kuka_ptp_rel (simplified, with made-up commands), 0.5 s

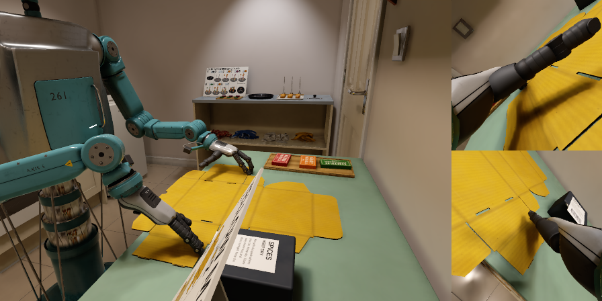R joints 33 31 -36 97 28 -78 28, 501 -212 800, -20 -2 -98, 97 13 -20, 29, tips 56 104 74, 27 141 100, 5 154 101. L joints 15 16 -14 92 10 -38 9, 568 215 783, 36 -5 -93, -92 14 -36, 83, tips 123 -3 33, 20 -99 126, 4 -101 126. Torso joints 313. Base. Camera 787 -606 1162, -28 90 -32, 96 29 -3

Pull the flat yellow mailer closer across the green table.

R: PTP_REL {A1 -6.34, A2 5.76, A3 2.14, A4 12.64, A5 0.53, A6 -2.86, A7 3.37}
R: GRIP(26.3)
R: SET_index({index_x -0.3, index_y -2.1, index_z 2.1})
L: PTP_REL {A1 -8.18, A2 -0.37, A3 1.71, A4 13.02, A5 -3.66, A6 -5.65, A7 2.10}
L: GRIP(89.1)
L: SET_index({index_x 4.2, index_y -15.2, index_z -4.6})
L: SET_middle({middle_x -1.9, middle_y -12.6, middle_z -0.6})
